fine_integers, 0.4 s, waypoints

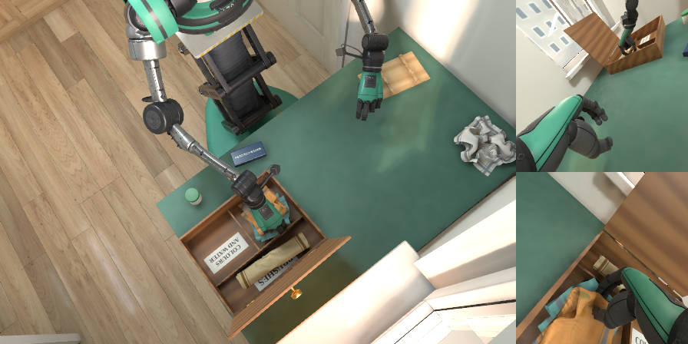R 627 -252 838, -5 0 -100, 100 4 -5, 21, tips 15 29 124, 23 65 126, 6 65 125, -10 41 65, -22 39 60. L 523 193 904, 19 -17 -97, -69 68 -26, 30, tips 14 -24 125, 24 -69 126, 6 -69 126, -10 -40 66, -22 -39 59. Base. Camera 951 -352 2203, -34 11 -93, 59 80 -12
62680,-25201,83825,-21515,-22462,549,2051,1507,2913,12446,2347,6470,12577,608,6457,12543,-996,4126,6464,-2152,3926,5963,52251,19265,90428,-11592,27791,-3572,2967,1450,-2446,12466,2352,-6925,12566,650,-6901,12559,-998,-3998,6584,-2157,-3882,5939,0,0,0

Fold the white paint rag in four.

63290,-25230,84549,-21761,-22719,14,2066,1510,2928,12453,2352,6429,12506,596,6483,12469,-996,4027,6560,-2122,3926,5969,52251,19273,90427,-11592,27791,-3572,2967,1473,-2489,12471,2348,-6880,12563,647,-6909,12556,-1006,-4014,6548,-2093,-3897,5926,14,1,0
